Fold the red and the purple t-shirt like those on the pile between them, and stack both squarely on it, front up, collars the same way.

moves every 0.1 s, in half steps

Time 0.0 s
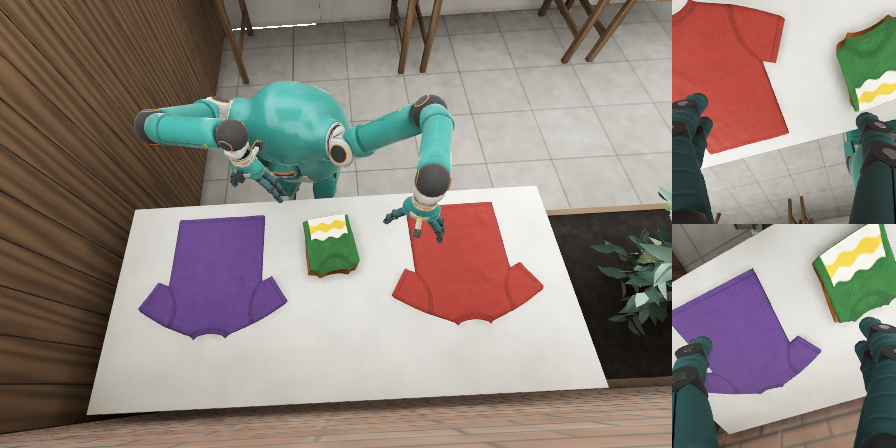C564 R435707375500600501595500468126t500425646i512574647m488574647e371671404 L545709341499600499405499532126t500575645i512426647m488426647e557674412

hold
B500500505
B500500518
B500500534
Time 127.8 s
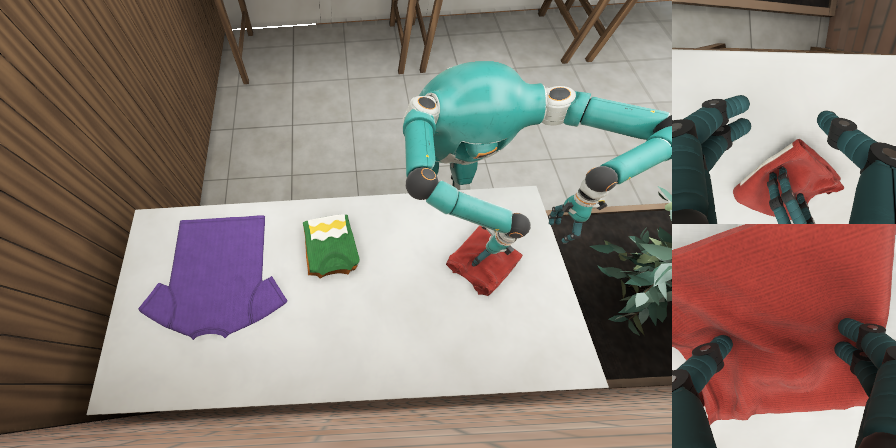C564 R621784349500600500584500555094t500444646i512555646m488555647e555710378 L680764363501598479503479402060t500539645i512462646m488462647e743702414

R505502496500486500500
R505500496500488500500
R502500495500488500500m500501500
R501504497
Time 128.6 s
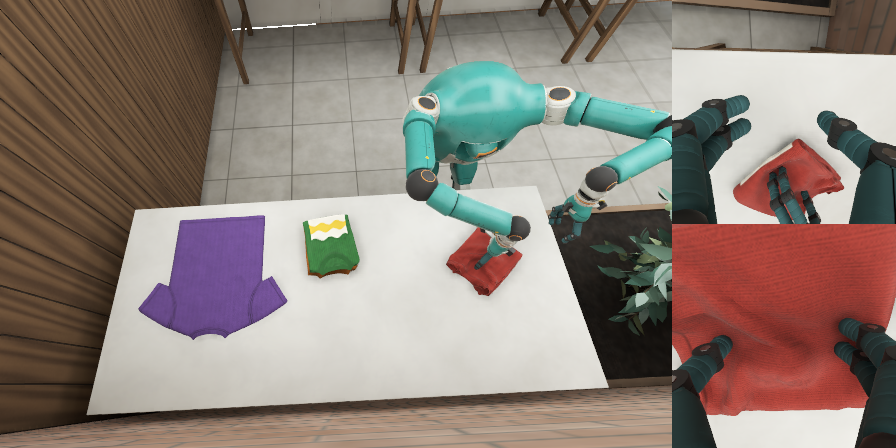C564 R622784348502600501576498564094t500444646i512556647m488554647e555711377 L680763363501598479503479402060t500539645i512462646m488462647e743702414

hold
Rt500500499i500499500
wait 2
Ri500498500m500502500
Rm500502501
R500504500502500499500t500500501
R500506500503502497500m500501501
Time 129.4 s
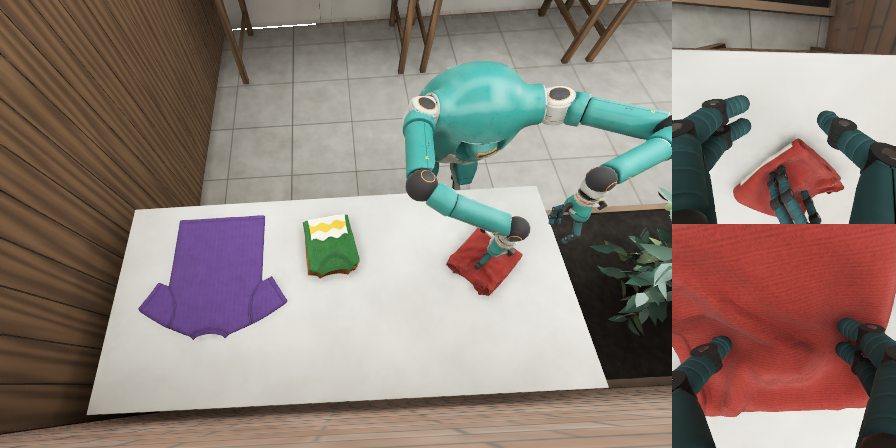C564 R622784348502600502576497564095t500444645i512555647m488555647e555712377 L680763363501598479503479402060t500539645i512462646m488462647e743702414

R498504505501512497500i500499500
R496504512500522500500
R497506514500526500500
R497504514502528499500t500501500e494490502
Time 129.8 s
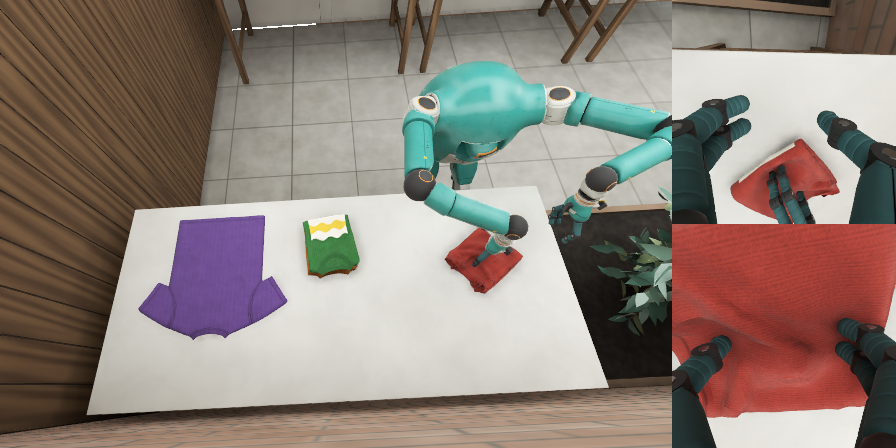C564 R622784350504600501584496554095t500443646i512554647m488555647e553711377 L680764363501598479503479402060t500539645i512462646m488462647e743702414

R495504515502530499500
R495506515500530500500
R495506515500528500500m500500499
R495504515502528499500i500501500
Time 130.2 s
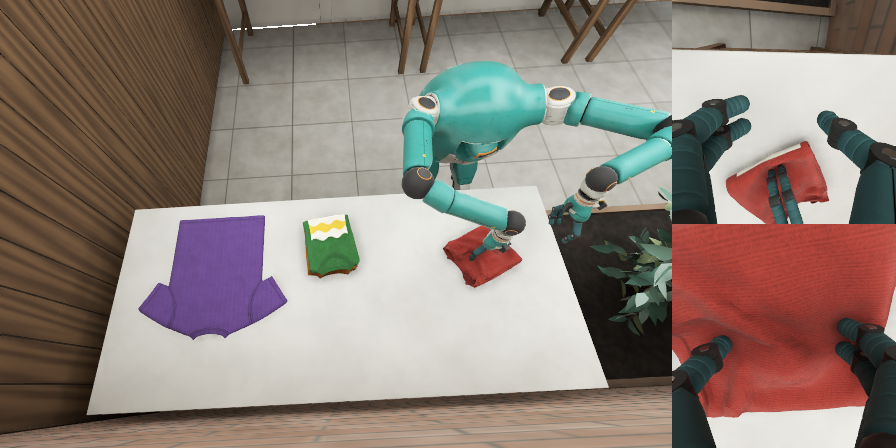C564 R621785353504600501593496536094t500444645i512554647m488555647e552709378 L680763363501598479503479402060t500539645i512462646m488462647e743702414

R495504515502530499500
R495504515502530499500
R497504514500530500500
R497504514500530500500
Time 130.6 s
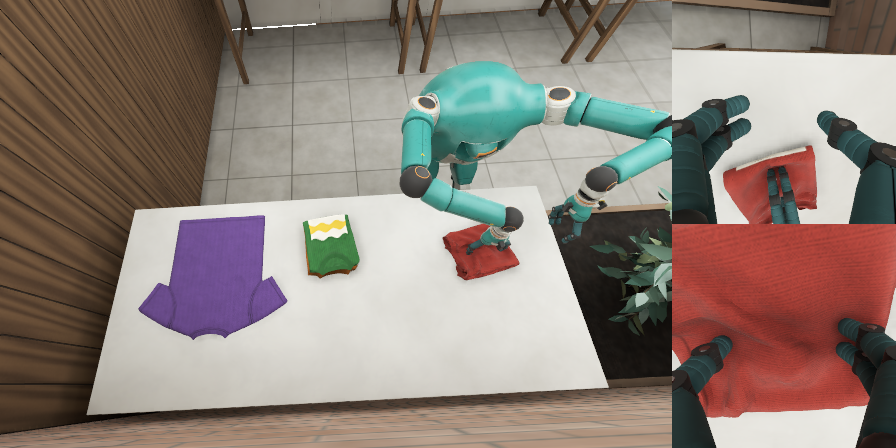C564 R621784355504600500598496518094t500444645i512555647m488556646e550708379 L680764363501598479503479402060t500539645i512462646m488462647e743702414

R495504515502528499500e497488503
R496504517502528499500m500499501e497488503
R496504517500530500500
R495504515499530498500
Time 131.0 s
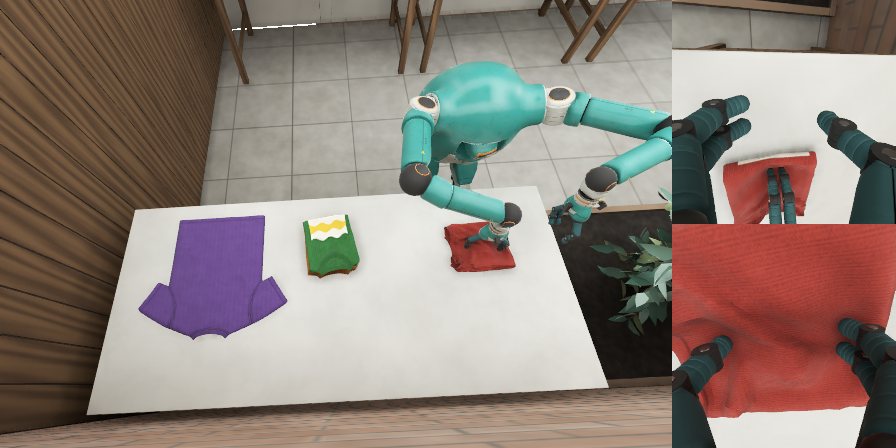C564 R620784359504600499600496494094t500444645i512555647m488556647e550706379 L680764363501598479503479402060t500539645i512462646m488462647e743703414

R495504515501530497500
R495504515502528499500
R497506514502528499500
R497506514500530500500t500500501i500499500
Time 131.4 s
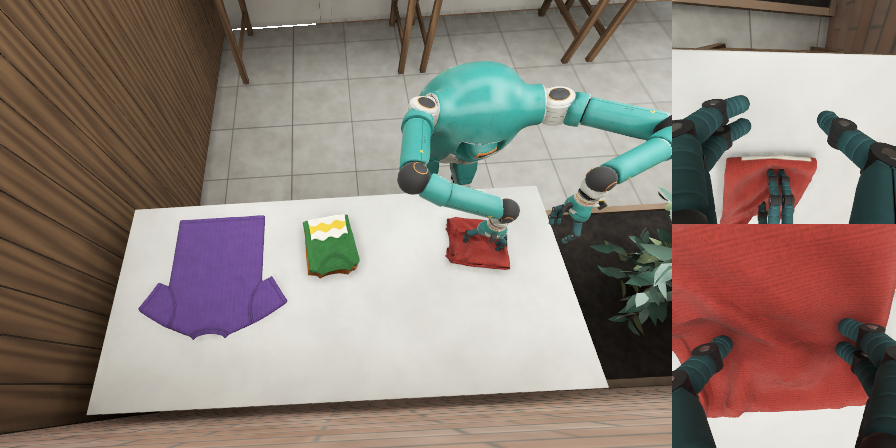C564 R619785362504600499596496474094t500444645i512555647m488556647e549705380 L680763363501598479503479402060t500539645i512462646m488462647e743702414

R495504515500530500500
R496504517501530497500m500498500
R496506517501530497500t500499500e497490503
R495506515499526498500
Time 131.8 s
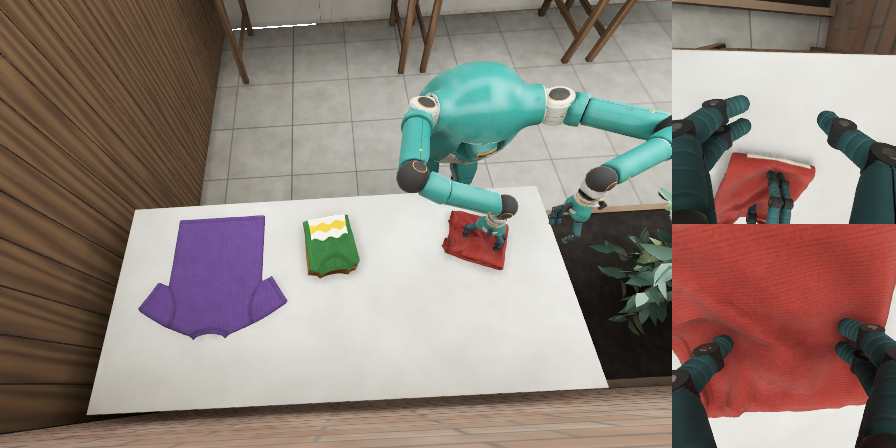C564 R619784365503600498589496454093t500445646i512555647m488555647e548703380 L680763363501598479503479402060t500539645i512462646m488462647e743702414

R497506510500516500500
hold
hold
hold
R498506501499502498500i500501500
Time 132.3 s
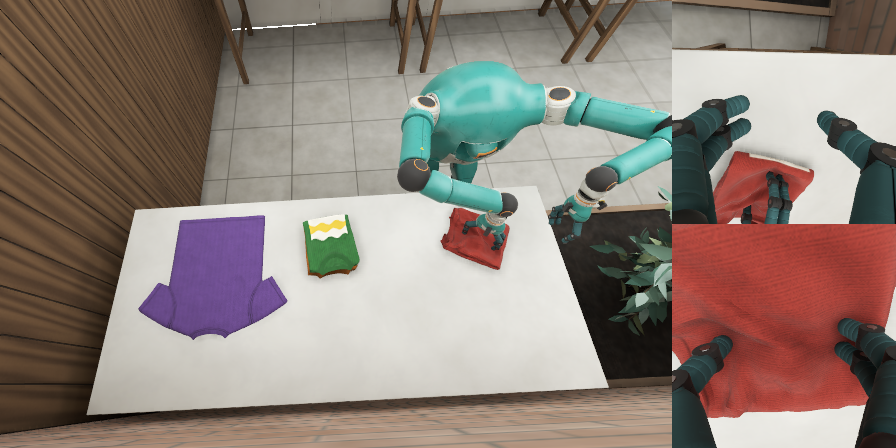C564 R619784366503600498585496448094t500444646i512555647m488555647e548703380 L680764363501598479503479402060t500539645i512462646m488462647e743702414

Rt500499500
hold
hold
Ri500499500
R498506505500506500500m500499500
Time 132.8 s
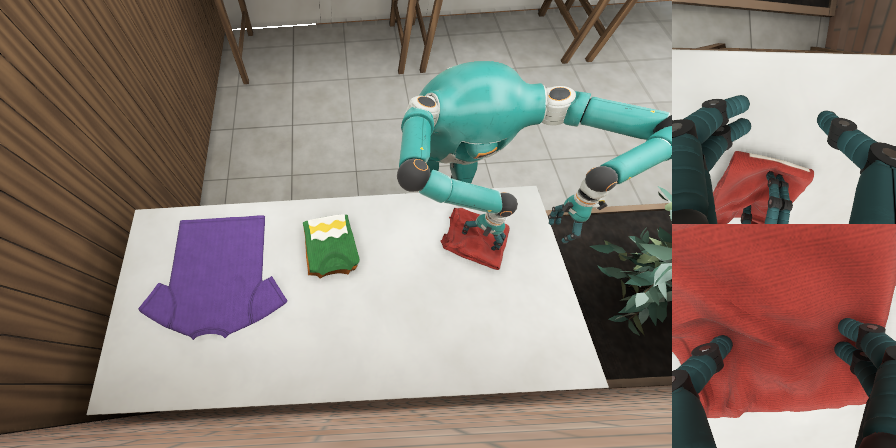C564 R619784366503600498585496448094t500444646i512555647m488555647e548703380 L680763363501598479503479402060t500539645i512462646m488462647e743702414

R496504512499516498500m500499500
R497504519499524498500m500499500
R496506521501528497500m500501500
R496506521501528497500
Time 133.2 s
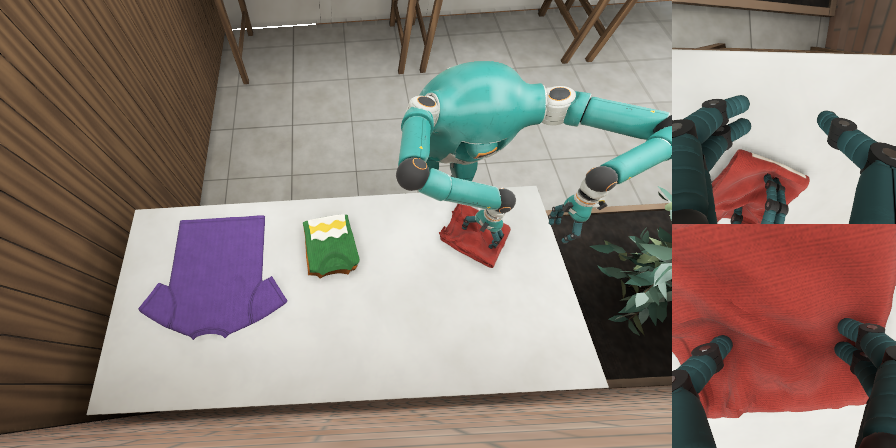C564 R618784370503600497575496434094t500444646i512555646m488555647e547702381 L680763363501598479503479402060t500539645i512462646m488462647e743702414

R496506521499528498500
R497506520500528500500
R497506520500528500500m500499500
R496506521499528498500
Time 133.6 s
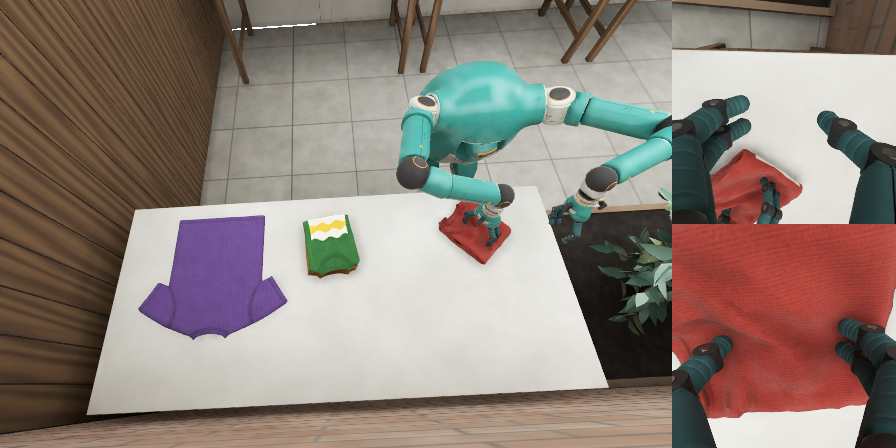C564 R617784374502600497560496420094t500444646i512555646m488555647e547701381 L680764363501598479503479402060t500539645i512462646m488462647e743702414

R496506521499528498500i500501500e497490503
R496506521499528498500i500501500e502488504
R498506522499528498500t500498500i500500501
R497506520499528498500i500499500
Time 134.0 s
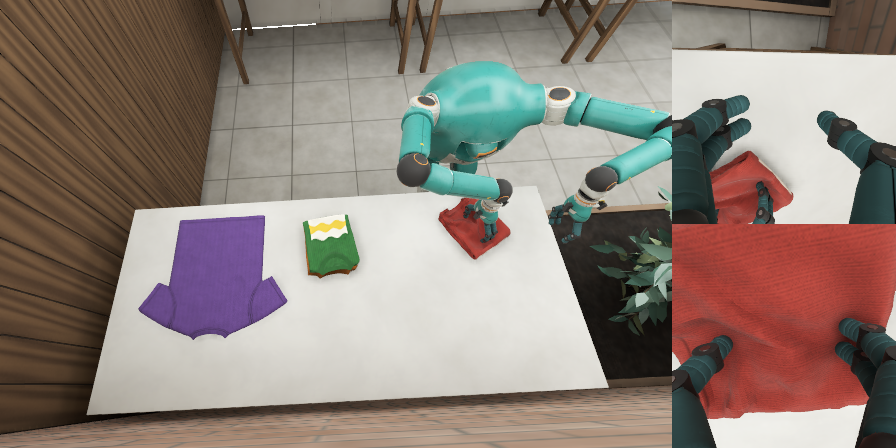C564 R617784378501600496543496410094t500444646i512556647m488555647e547699382 L680764363501598479503479402060t500539645i512462646m488462647e743702414

R496506521499528498500i500499500
R496506521499528498500
R496506521499528498500
R496506521499528498500
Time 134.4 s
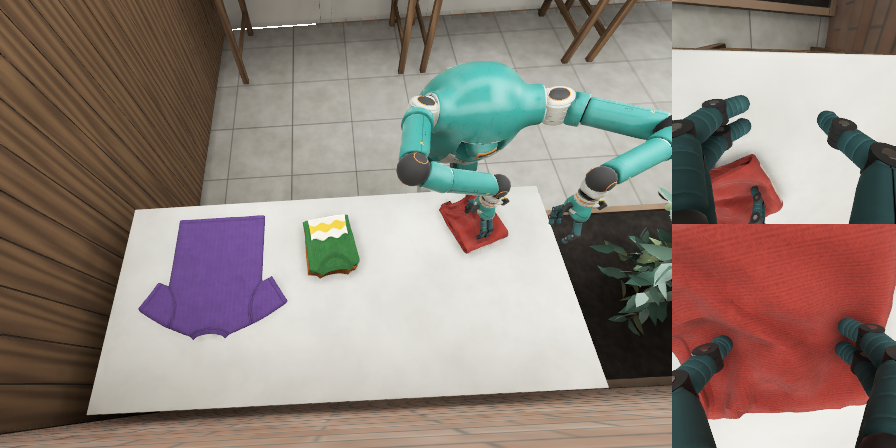C564 R616784382501600496527496404094t500444646i512555647m488555647e547698382 L680763363501598479503479402060t500539645i512462646m488462647e743702414

R496506521500528500500
R497506520498528501500
R497506520497528499500e507492501
R496506521499528498500e503490503
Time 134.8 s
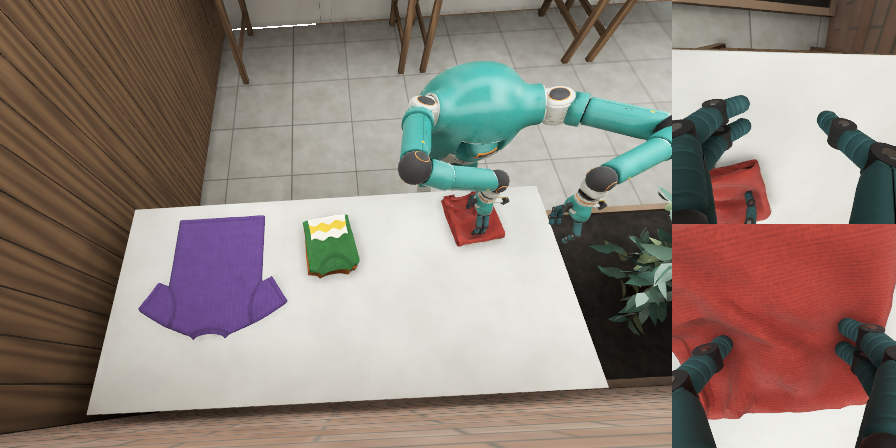C564 R615784387500600496505496400094t500444646i512555647m488555647e548696382 L680763363501598479503479402060t500539645i512462646m488462647e743702414

R496506521499528498500
R497506520498522501500t500497500
R497506520498512501500
R496506521
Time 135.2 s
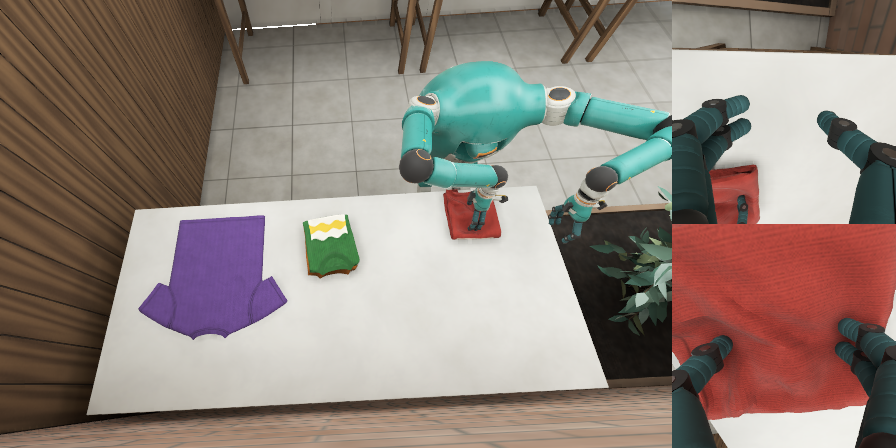C564 R615784391500600496492496400094t500444646i512555647m488555647e549695383 L680764363501598479503479402060t500539645i512462646m488462647e743702414

R496506521
R496506523
R496506523
R494506522
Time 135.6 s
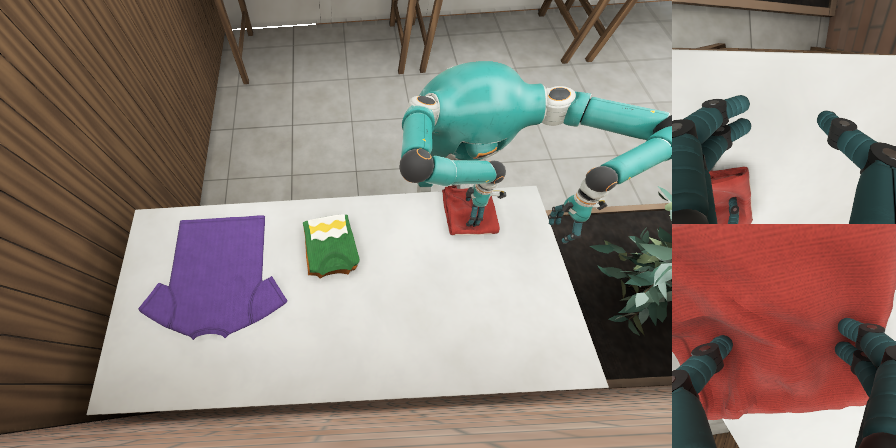C564 R614784395500600496492496400094t500444646i512555647m488555647e549695383 L680763363501598479503479402060t500539645i512462646m488462647e743702414

R496506521
R496506521
R496506521
R497506519
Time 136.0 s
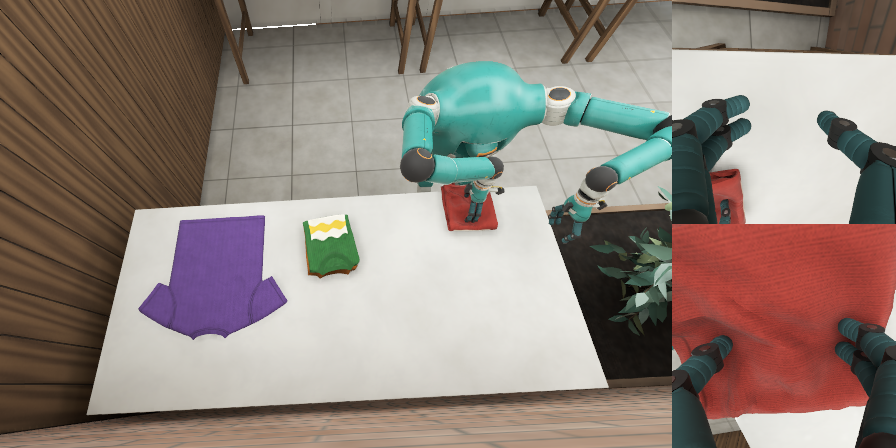C564 R614784399500600497492496400094t500444646i512555647m488555647e549694383 L680764363501598479503479402060t500539645i512462646m488462647e743702414

hold
R497506503t500496499
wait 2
Rt500498500
R499500503
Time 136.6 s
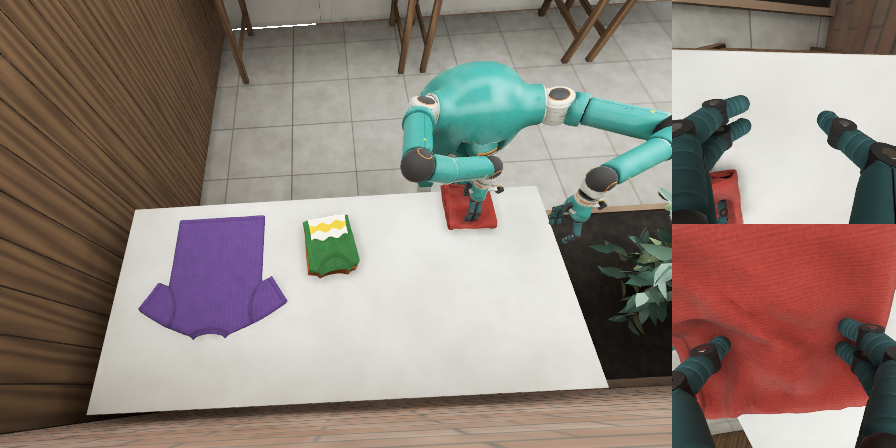C564 R613784400500600496492496400095t500443645i512555647m488555647e550694383 L680764363501598479503479402060t500539645i512462646m488462647e743702414

R499486503500500500500
R498474501t500499501
R499468498500498500500t500501501e492476512
R499470498t500502500
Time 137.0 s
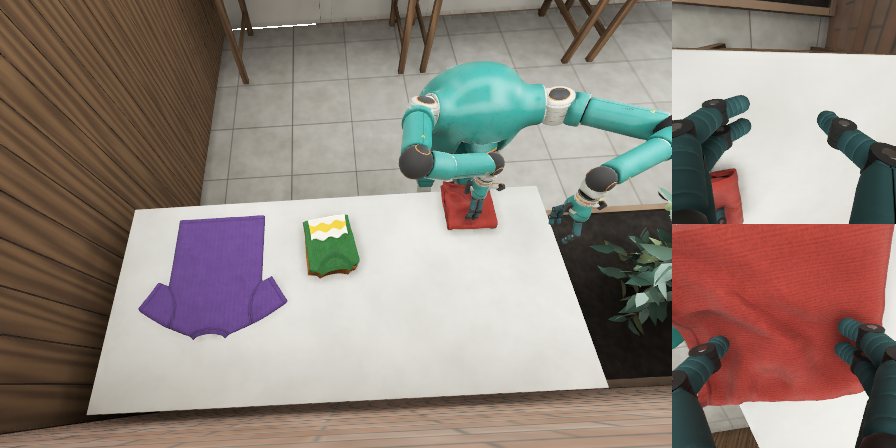C564 R613781400500600497492497400097t500441645i512555647m488555647e548691385 L680763363501598479503479402060t500539645i512462646m488462647e743702414

R500474500502498499500t500502500
R499478498502494499500t500502500i500499500m500498500
R498478494501482502500t500506501i500495501m500495501
R494480491501472502500t500501500i500499500m500499500
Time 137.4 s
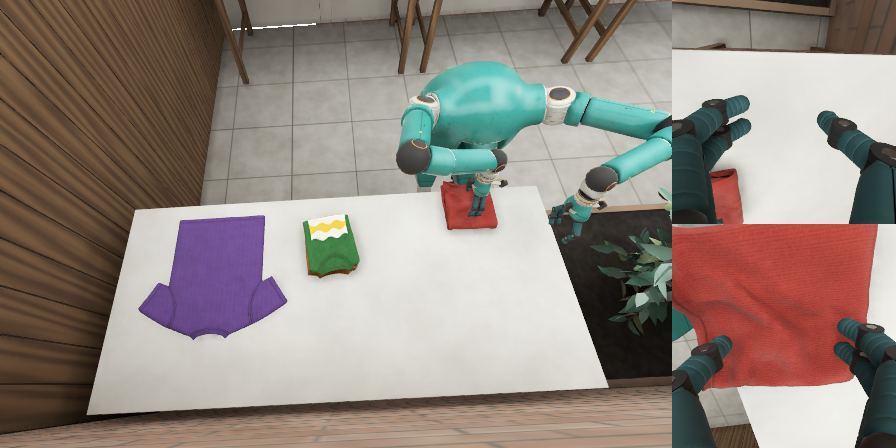C564 R613774399500600497499497400092t500445646i512554647m488553647e546689386 L680763363501598479503479402060t500539645i512462646m488462647e743702414

R493480488503468501500t500505500i500496500m500496500
R490482485503468501500t500500499i500501500m500501500
R488484481501470502500t500503500i500497500m500497500
R487486477501470502500t500501500i500498500m500498500
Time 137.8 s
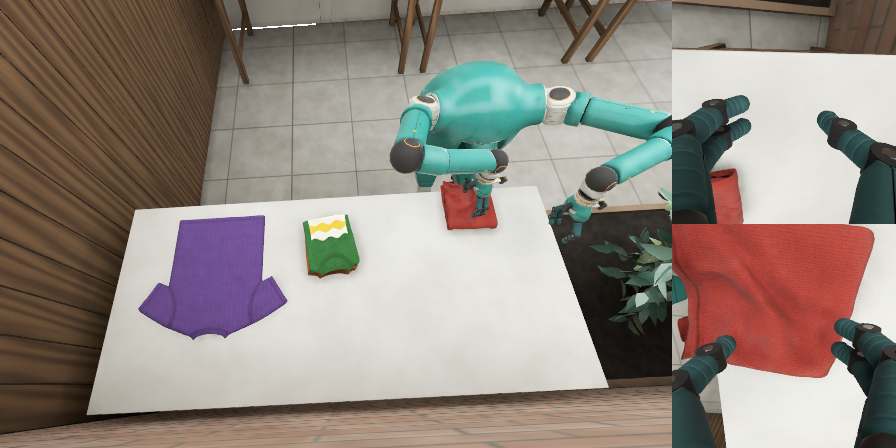C564 R611770396500600499523499403087t500448645i512552647m488551647e541689388 L680763363501598479503479402060t500539645i512462646m488462647e743702414

R483486474501470502500t500502500i500498500
R480488471503468501500t500506500i500495500m500495500
R479490470503468501500t500499500i500500499m500499500e476502510
R483494474500476500500t500504500i500496500m500496500e480502508
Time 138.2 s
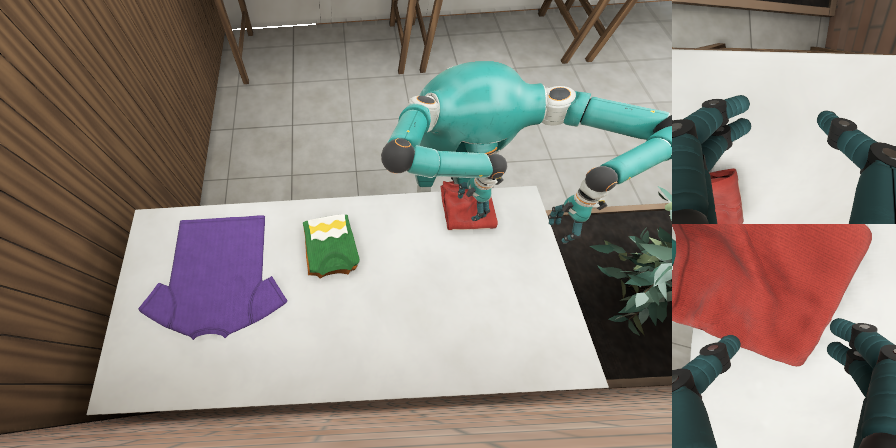C564 R607768390500600500546500411079t500451646i512548647m488547647e536691389 L680764363501598479503479402060t500539645i512462646m488462647e743702414

R492496486498488501500t500499500i500500499m500501500
Ri500499500
Rt500499500i500501500
hold
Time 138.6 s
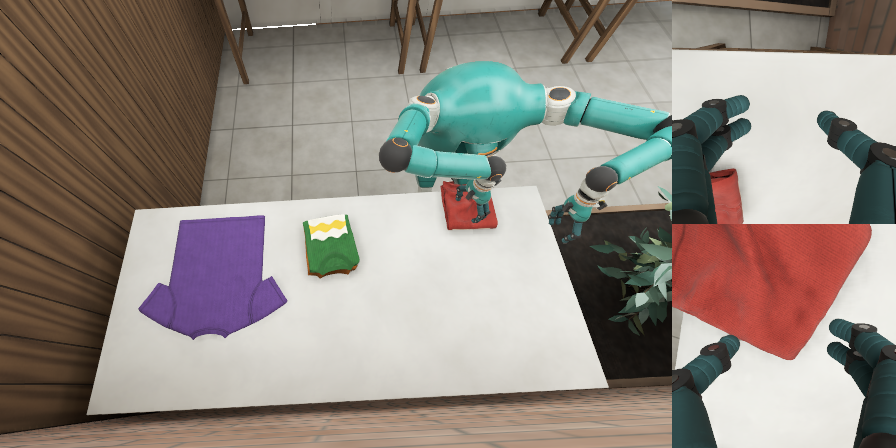C564 R606767388500600500550500414080t500451646i512548646m488548647e535691390 L680764363501598479503479402060t500539645i512462646m488462647e743702414

B498500500
B490499500
B479497500
R499498507500500500500 B467495499
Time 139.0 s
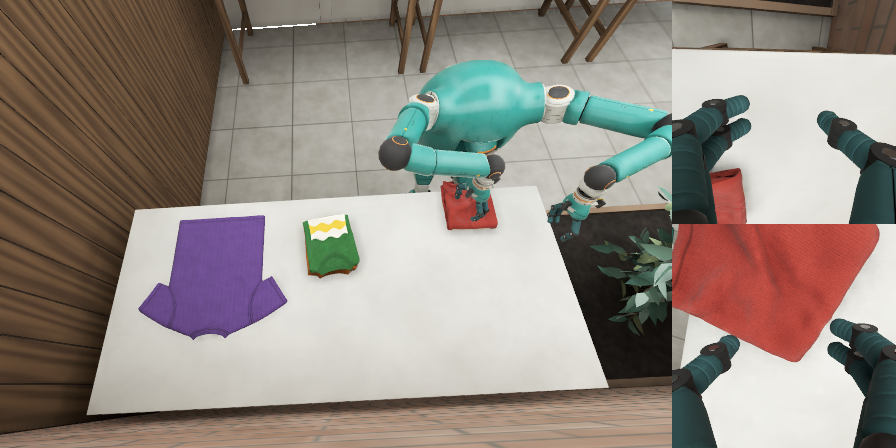C564 R606768392500600500550500414080t500451646i512548646m488548647e534691394 L679764366501598480503480402060t500539645i512462646m488462647e742702418

B457494499
B449494499
B442493499
B438492499
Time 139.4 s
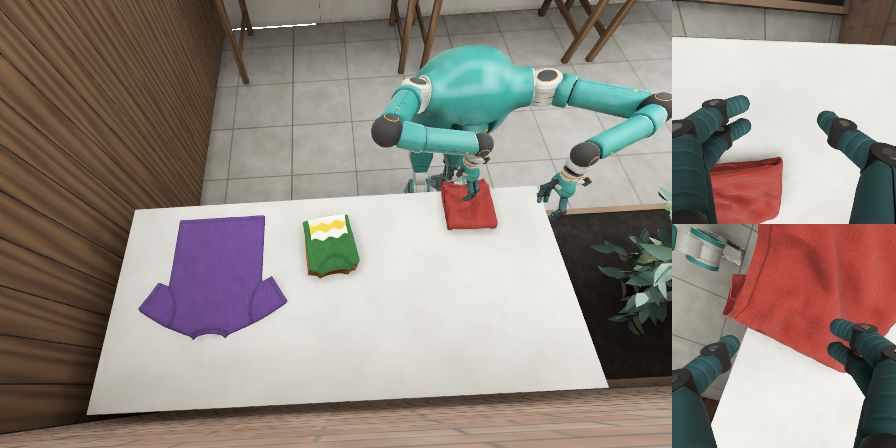C564 R601767414500600500550500413080t500451646i512548646m488548647e530691415 L675764388501598479503479402060t500539645i512462646m488462647e738702439

B436492499
B437492499
B439492499
R501500497 B443493499
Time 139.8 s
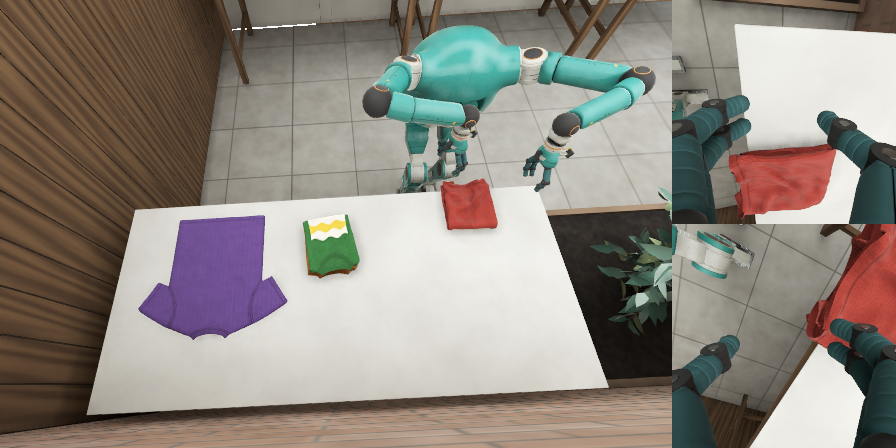C564 R596767442500600500550500413080t500451646i512548646m488548647e525691443 L669764416501598479503479402060t500539645i512462646m488462647e733702466

B450494499
B458495499
B468496500
B479497500
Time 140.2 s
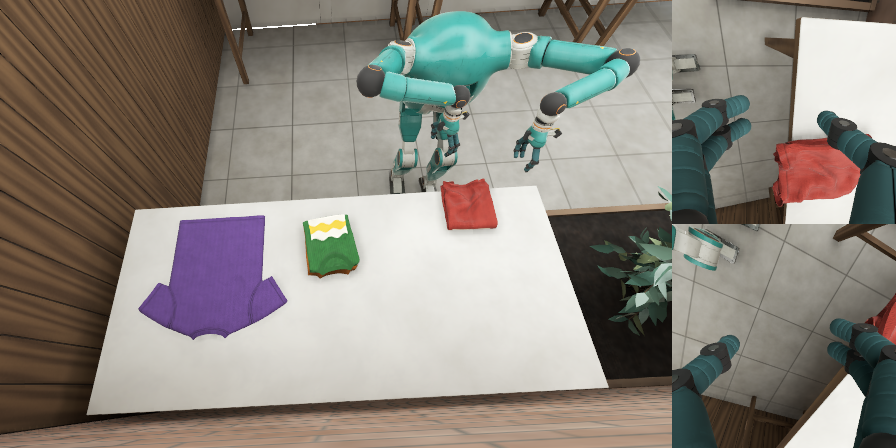C564 R593767461500600500550500413080t500451646i512548646m488548647e521691462 L666763435501598479502479402060t500539645i512462646m488462647e730702485

B491499500
hold
hold
hold
